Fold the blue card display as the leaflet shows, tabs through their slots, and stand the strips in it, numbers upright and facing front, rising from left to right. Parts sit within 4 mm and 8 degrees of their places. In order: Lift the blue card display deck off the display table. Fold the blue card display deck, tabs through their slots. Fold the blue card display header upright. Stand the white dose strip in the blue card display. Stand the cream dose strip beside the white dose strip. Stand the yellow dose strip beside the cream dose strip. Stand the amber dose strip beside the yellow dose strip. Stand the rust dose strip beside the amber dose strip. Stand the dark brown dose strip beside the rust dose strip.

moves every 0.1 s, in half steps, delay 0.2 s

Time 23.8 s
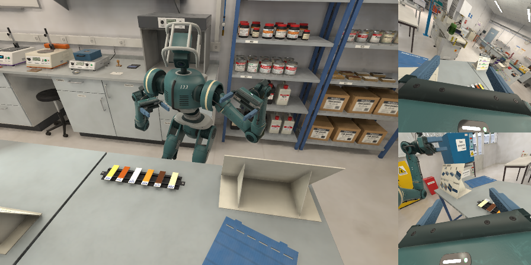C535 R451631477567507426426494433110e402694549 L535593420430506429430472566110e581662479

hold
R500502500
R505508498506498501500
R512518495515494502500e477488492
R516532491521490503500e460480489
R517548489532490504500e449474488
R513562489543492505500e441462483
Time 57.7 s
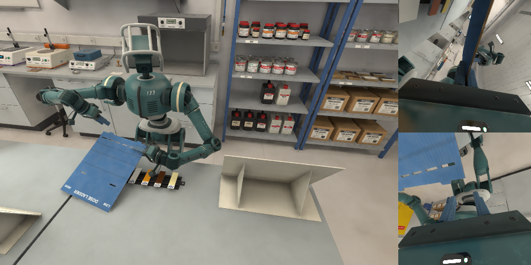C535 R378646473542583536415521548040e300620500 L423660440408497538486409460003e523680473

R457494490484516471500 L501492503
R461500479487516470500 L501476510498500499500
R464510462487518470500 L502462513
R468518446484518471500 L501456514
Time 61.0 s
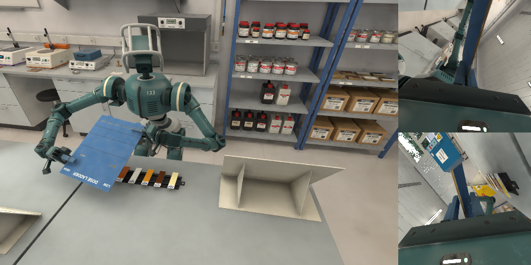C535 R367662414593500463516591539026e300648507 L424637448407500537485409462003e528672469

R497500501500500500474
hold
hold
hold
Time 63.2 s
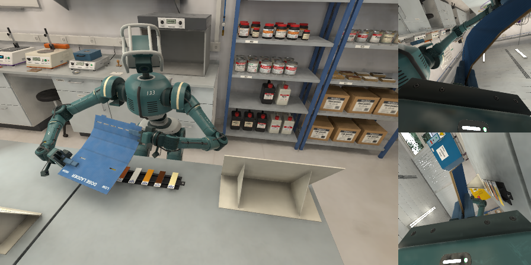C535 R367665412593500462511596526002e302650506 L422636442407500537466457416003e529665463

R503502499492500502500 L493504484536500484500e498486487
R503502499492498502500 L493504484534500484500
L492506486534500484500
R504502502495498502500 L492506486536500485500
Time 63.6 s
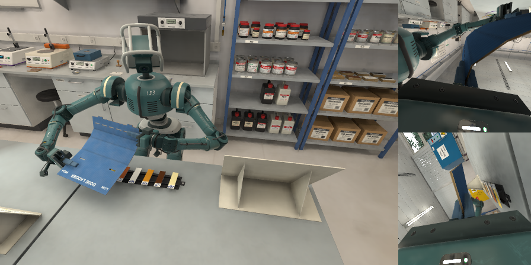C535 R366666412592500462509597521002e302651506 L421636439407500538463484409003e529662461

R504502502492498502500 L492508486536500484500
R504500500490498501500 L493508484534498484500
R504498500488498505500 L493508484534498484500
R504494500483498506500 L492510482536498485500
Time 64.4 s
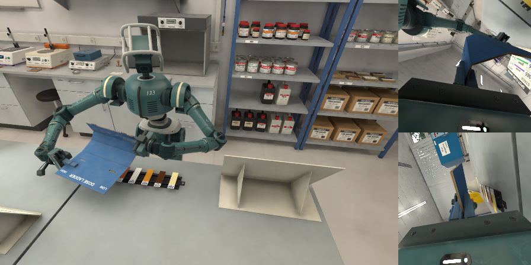C535 R366665411592500461503600505002e302652506 L418640433408500538465539415003e527659457

R502488501473498512500 L492512486535500487500e489506494
R502490501474498511500 L493514487536500485500e488512498
R501488503474498511500 L495514488536500485500
R501488503473500512500 L493514487536500485500
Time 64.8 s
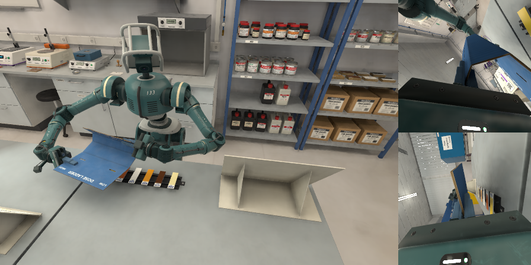C535 R366663411593500462495599487003e303652506 L417642430407500537471562427003e525660456

R501490503473500512500 L495514488537502486500e489506494
R503488504471500511500e496496503 L494516490536502485500e488514498
R503486506467500514500 L497518494531500490500
R504484509464498515500 L498518499525500491500
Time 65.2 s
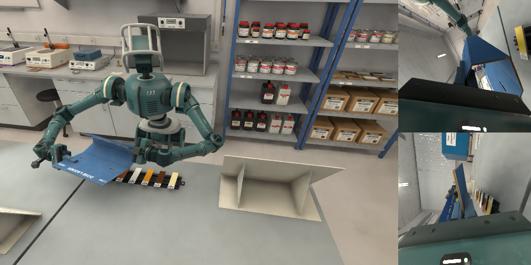C535 R367660412593499462488594469003e302652506 L416646427407500538478581446003e523661455

R503486511464500515500 L500520500523502492500
R505488512464500516500 L500520500523502492500
R506488515464500516500 L499518502519502495500
R507488516462498515500 L501516503514500496500
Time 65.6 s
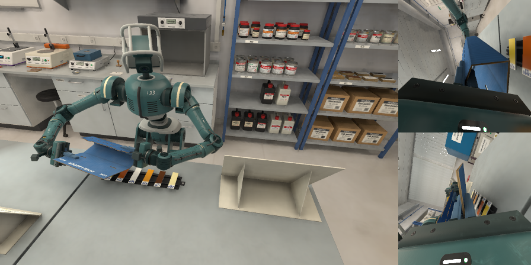C535 R368657414593499462479583448005e301652508 L416650426407500538485591461003e522662455

R506490517462498515500 L501514503
R506492517464500515500 L501512503500502500500
R506494515470500513500 L501510503496502503500
R506498510478498511500 L501506503
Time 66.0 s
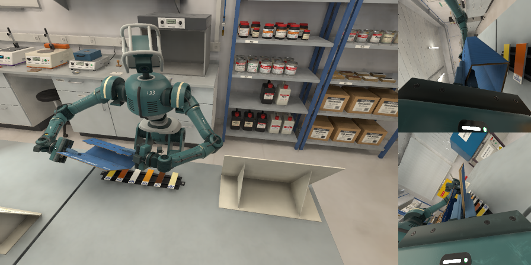C535 R369654418593499463472564428005e301652511 L416654426407500537487593467003e522664456

R503500506487498507500 L501502503
R501500503
hold
hold
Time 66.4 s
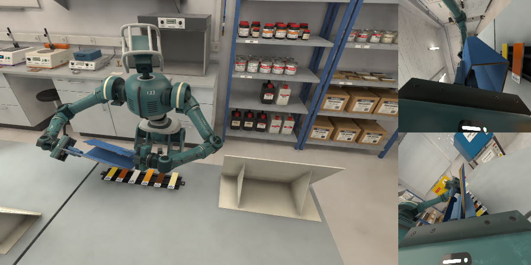C535 R370654420593499463469553421005e300653513 L416655427407500537486592464003e522664457

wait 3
R501500503494500503500 L500500500508502498500
R502496505487500507500 L498502499514502496500
R504494509481500510500 L499504497520502493500
R505492512476500510500 L499506497526502489500e491508500
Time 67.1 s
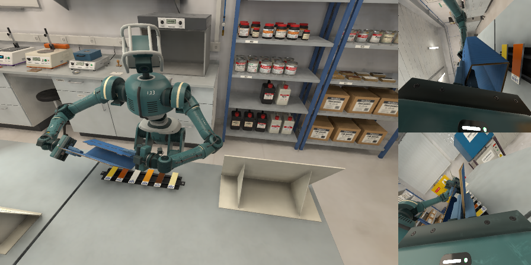C535 R370653420593499463468551420005e300653513 L416655427407500537487594467003e522664457

R505492512475500512500 L499506497529502489500
R505492512475498512500 L498506499529502489500
R505492512475498512500 L498506499528502490500
R506494515474500511500 L498506499528502490500
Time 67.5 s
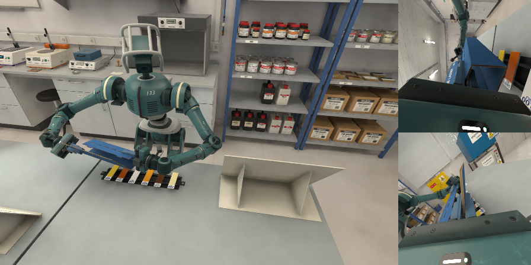C535 R371651422593500463465536413005e300653515 L416656426407500537494599484003e521665457

R507494516474500511500 L498506499528504490500e494504499
R507494516474500511500 L500506500525502491500e490510501
R507496513478498511500 L500504500517502494500
R504498509483498506500
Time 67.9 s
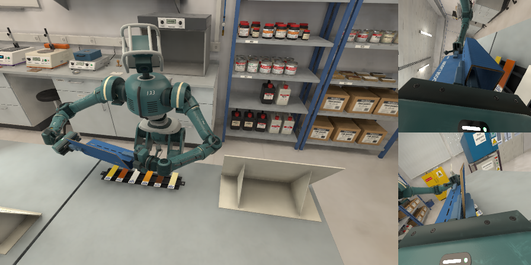C535 R372650426593500463463518409006e299653518 L415658425407500537501600503003e521665456

hold
R501500503496500503500
hold
R500500500
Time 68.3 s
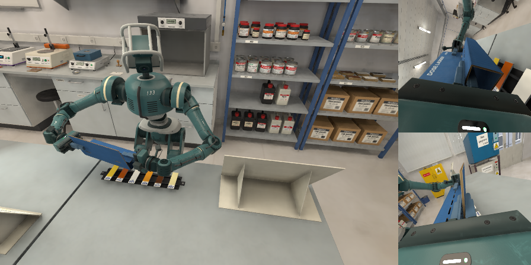C535 R373650427593499463463509407006e299653519 L415658425407500537503600508003e521666457

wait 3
R501500503494500503500
R503500506488500505500
R504500509484500507500
R504498509482498508500
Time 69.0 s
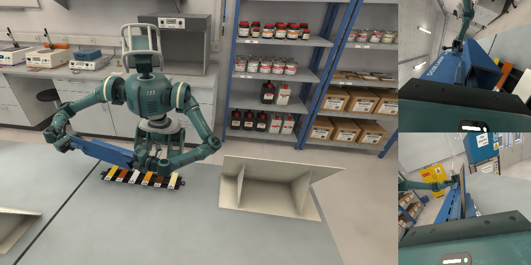C535 R373649427593499463463508407006e299653519 L415658425407500537503600507003e520666457

R505498512479498509500
R506500515479500509500
R506500515479500509500
R507500513481500510500
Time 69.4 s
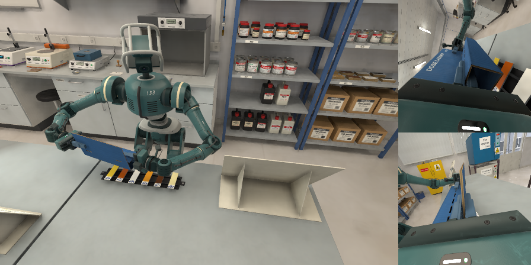C535 R374649430593499463463495407006e299654521 L415658425407500537503600507003e521666457

R506500510487500507500
R504502509493500505500e495490504
hold
hold
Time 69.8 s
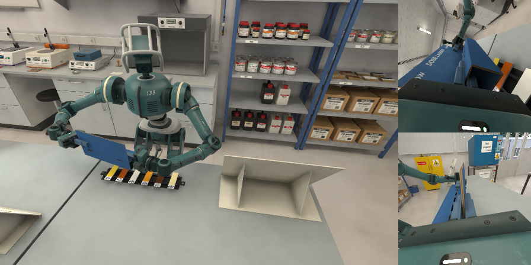C535 R375649432593499463463483409005e298654524 L415658425407500537503600507003e520666457

hold
hold
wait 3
R502502501507498499500 L498498499499500502527
R502502501515498494500 L498498499495500504500
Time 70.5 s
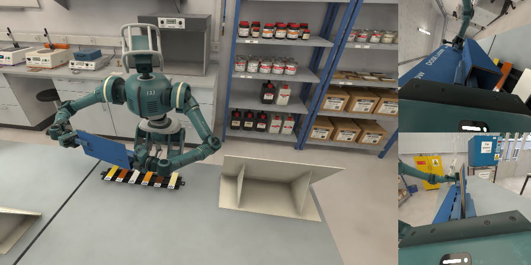C535 R375649433593499462463482409006e298653524 L415658425408500538503600507003e520666456

R502502501519498495500 L499498502494500503500
R502502501519498495500 L499498502495500504500
R502502501514498496500 L499500502498500504500
hold
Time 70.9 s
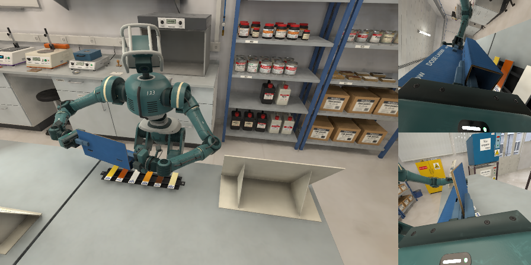C535 R375649433593499462462494408003e298652524 L415658425407501538502600502003e520666456

hold
L500500500
hold
hold
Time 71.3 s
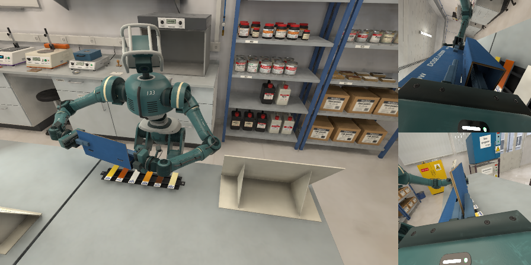C535 R375649433593500463463498407002e297652524 L415658425407500538500600502030e520667457

L524500490
L547500480
L571500471
L582500467497500501512e521498516
L575500471491504500500e513498509
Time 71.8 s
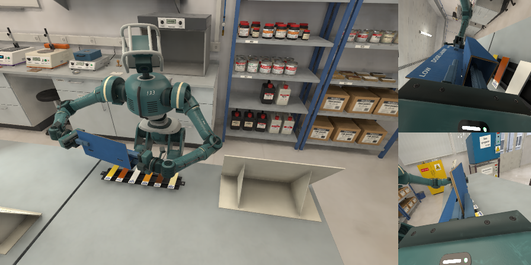C535 R375649433593500463463498407002e297652524 L422658423407500538500600502030e522666458

R499500497 L558500482484506500500
R487500479 L531496494475510500500
R477500455 L506496506468514500500
R470502426500502500500 L494496511463514500500
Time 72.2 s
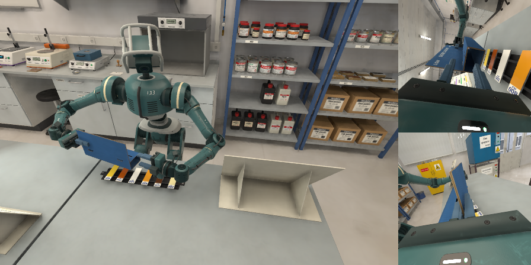C535 R375649432593500463463499407002e297652524 L437658418408503540500600493042e526665460

R473506405500504500500 L493496512463514500500
R495514397500510500500 L496494511466514500500
R523524396499516502500 L496496511466514500500
R539528396497518501500 L497496510463514500500
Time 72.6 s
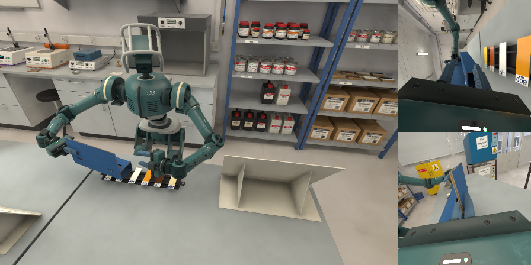C535 R369650415592500462462498408002e302655512 L436657420413515547498594467042e524663457

R546530395497520501500 L495496509463514500500
R548530396500520500500 L495496509464514499500
R544530399500520500500e558506432 L497496510466514500500e499484490
R541536406499518502500 L497496510465514501500e500484491
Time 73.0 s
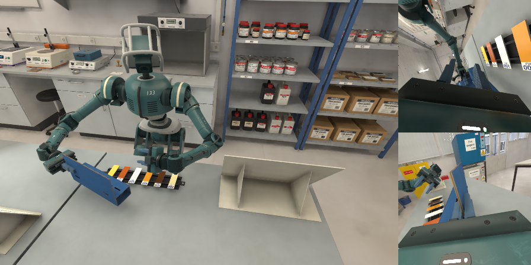C535 R378657393587500450450497413002e312661496 L435656422418528550494582444042e522661454

R535542419499516502500 L495496509463514500500
R523548451 L495496509464512499500
R508546482500506500500 L495494509466512500500
R499534497 L496494507465514501500
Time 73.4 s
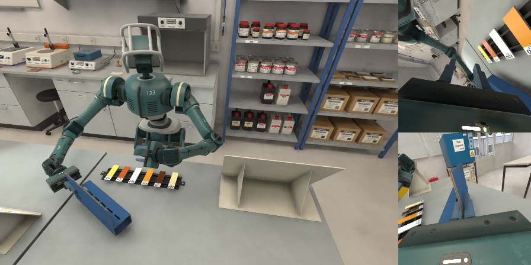C535 R387665375581500441441497419002e326663482 L434655424424542549487564425042e521658452

R500516500 L494496506463514500500
R500508500 L496496507464514499500
R500504500500500500528 L496496507466514500500
L495498504466516500500
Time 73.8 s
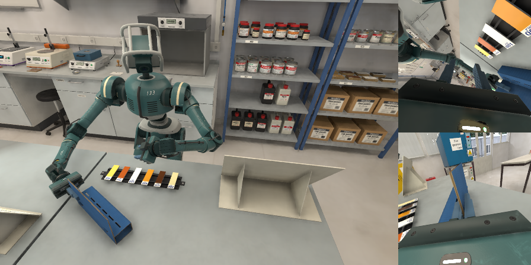C535 R387671374580501440440497420002e330666481 L433654425428554544479542412042e521656450

L495498504468518500500
L494500503468522500500
R500500500 L493504501470524500500
L494506499471526498500
